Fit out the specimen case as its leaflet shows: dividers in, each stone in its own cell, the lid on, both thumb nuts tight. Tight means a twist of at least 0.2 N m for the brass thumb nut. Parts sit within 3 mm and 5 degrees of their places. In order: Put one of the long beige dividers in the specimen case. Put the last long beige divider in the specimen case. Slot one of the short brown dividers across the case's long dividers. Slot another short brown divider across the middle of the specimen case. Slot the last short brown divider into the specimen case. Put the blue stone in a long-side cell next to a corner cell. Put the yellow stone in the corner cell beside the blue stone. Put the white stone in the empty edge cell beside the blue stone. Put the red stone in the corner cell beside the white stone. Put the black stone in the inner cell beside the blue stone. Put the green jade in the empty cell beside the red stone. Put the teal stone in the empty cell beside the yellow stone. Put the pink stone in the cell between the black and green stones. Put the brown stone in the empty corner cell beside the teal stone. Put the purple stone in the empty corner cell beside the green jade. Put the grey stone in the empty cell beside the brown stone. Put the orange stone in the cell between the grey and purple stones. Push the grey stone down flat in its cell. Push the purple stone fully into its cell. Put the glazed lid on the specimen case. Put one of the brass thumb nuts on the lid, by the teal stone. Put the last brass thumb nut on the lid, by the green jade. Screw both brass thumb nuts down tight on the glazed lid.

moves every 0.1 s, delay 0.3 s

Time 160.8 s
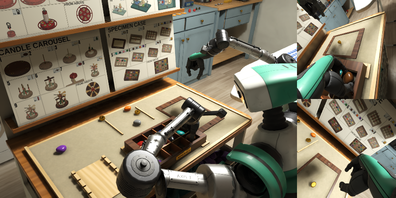C530 R560633533500600500428500570019t515523624i515571625m506543574r491540566l479539559e656617524 L548666462503600500494500400017t515477624i515434626m507455563r490458555l478458551e499621366

L500486500t500502500i500495500m500501503r500500502l500501501
L498477500500499500500t500501500m500501506r500499504l501503503e503490498
L483472498500495501500r500501505l501502505e504491490
L466473495500491501500m499500506e504498482
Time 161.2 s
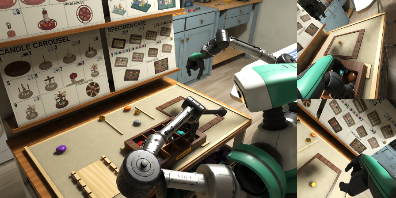C530 R560633533500600500428500570019t515523624i515571625m506543574r491540566l479539559e656617524 L548663462503600500494500400021t515479624i515431625m507456563r490458556l478458551e499621366

L452482493500489500500m499500506r500501506l500500502e504505478
L445493492500489500500l500500502
L442497492500488500500r500500504
L442499492500488500500r500500502l500500502
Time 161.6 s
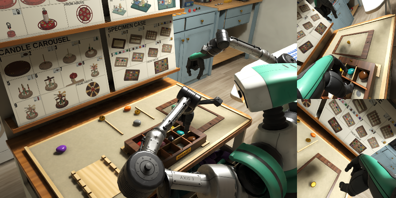C530 R560633533500600500428500570019t515523624i515571625m506543574r491540566l479539559e656617524 L536654461502600500505500400022t515479624i515428625m506457571r490459562l479461556e500619360

L443499492500488501500l500500502
L443499493500488501500
L443499493500488501500l501500502e502503494
L442499493500488501500e501502496
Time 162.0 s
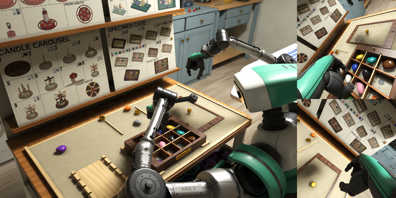C530 R560633533500600500428500570019t515523624i515571625m506543574r491540566l479539559e656617524 L515653458503600501519500402022t515479624i515428625m506457574r490460566l478461558e501623354

L442499492500488501500e500502499
L443500492500489501500e499501502
L443499493500489501500
L443498493501488501500
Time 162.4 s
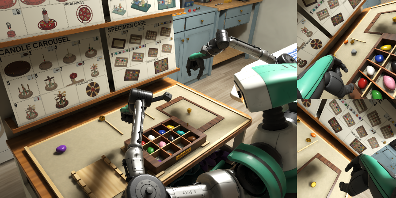C530 R560633533500600500428500570019t515523624i515571625m506543574r491540566l479539559e656617524 L491653456502600501536500407022t515479624i515428625m506457574r490460566l479461560e501626351

L443499493501488501500
L442499493500488501500
L442498494500488501500
L443498494500488501500e494495520
